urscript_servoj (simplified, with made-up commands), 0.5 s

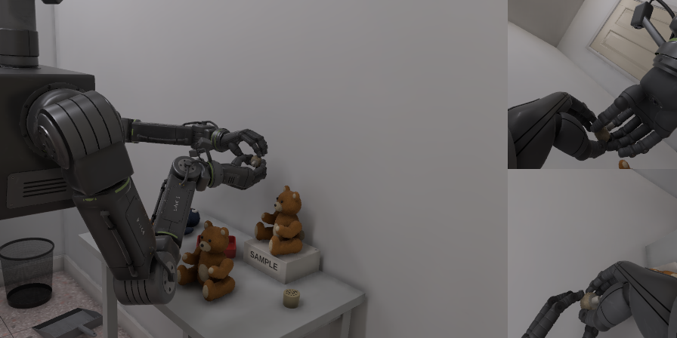R joints 19 -1 -39 106 -58 -63 171, 586 -37 289, 91 33 25, 40 -84 -37, 21, tips 12 22 104, 18 55 105, 3 56 105, -10 50 102, -23 51 92. L joints 68 30 -74 74 -13 40 77, 593 -28 293, 20 -80 -56, 0 57 -82, 22, tips 13 -22 105, 17 -57 106, 4 -56 105, -10 -56 103, -23 -57 92. Torso joints 752. Base. Camera -191 -870 562, 66 71 -25, 74 -67 6
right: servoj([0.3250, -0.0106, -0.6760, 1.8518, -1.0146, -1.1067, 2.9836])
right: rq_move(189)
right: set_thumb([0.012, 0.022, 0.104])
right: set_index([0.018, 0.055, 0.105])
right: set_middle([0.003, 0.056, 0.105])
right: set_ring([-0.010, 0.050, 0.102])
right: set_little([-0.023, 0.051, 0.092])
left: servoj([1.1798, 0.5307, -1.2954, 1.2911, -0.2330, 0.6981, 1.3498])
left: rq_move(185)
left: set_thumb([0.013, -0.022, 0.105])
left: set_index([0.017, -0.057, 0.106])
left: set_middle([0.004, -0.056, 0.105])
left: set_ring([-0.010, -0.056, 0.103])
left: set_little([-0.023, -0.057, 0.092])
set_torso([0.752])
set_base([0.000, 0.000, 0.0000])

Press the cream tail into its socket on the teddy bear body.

right: rq_move(237)
right: set_thumb([0.015, 0.037, 0.100])
right: set_index([0.017, 0.047, 0.102])
right: set_middle([0.003, 0.049, 0.103])
right: set_little([-0.023, 0.052, 0.092])
left: servoj([1.1777, 0.5260, -1.2962, 1.2885, -0.2343, 0.6952, 1.3473])
left: rq_move(245)
left: set_thumb([0.014, -0.037, 0.100])
left: set_index([0.018, -0.045, 0.103])
left: set_middle([0.004, -0.051, 0.103])
left: set_ring([-0.010, -0.050, 0.102])
left: set_little([-0.023, -0.051, 0.092])
set_base([0.000, 0.000, 0.0001])
